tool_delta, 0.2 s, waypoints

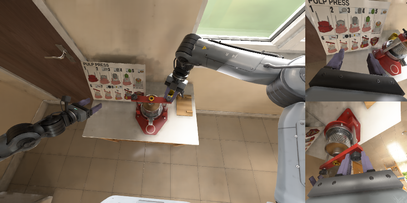R 90 532 261, -25 88 -40, 85 0 -53, 32. L -330 563 239, 32 61 72, 91 0 -40, 70. Base. Head 4 66. Camera 802, 0 91 41, 100 0 0

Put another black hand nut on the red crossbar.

R500501501500500500514 L500500500500500500500 B500500500
